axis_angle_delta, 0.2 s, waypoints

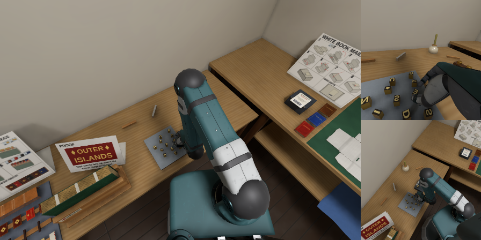R 415 188 56, 13 54 -83, 97 -24 0, 12, tips 15 27 124, 15 66 125, 6 42 73. Base. Head -2 58. Camera 9 171 923, 53 -2 -85, -3 -100 0

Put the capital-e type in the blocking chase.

position: -0.2 0.2 -0.5; rotation: 0.87 -0.25 -0.42 0.6; gripper: 1.2; thumb: 0.0 0.0 0.0; index: 0.0 0.0 0.0; middle: 0.0 0.0 0.0
base: 0.0 0.0 0.0
